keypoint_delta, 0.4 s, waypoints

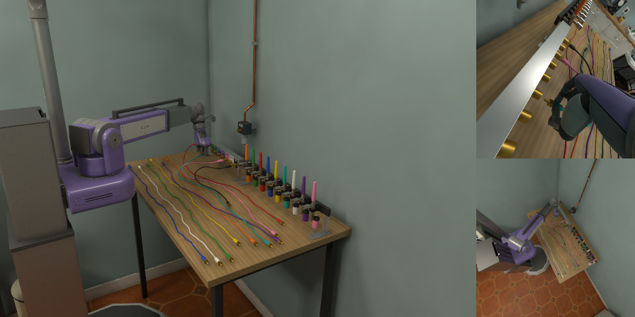R -161 675 1765, -8 98 20, 40 21 -89, 0, tips 16 38 104, 20 57 103, 7 33 70, -8 29 65, -17 31 57. Base. Camera 742, 0 36 93, 100 0 0

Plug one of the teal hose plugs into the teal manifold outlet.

R505499503503500501502500501t506524480i505478480m500500500r500500499l500500501 B500500500
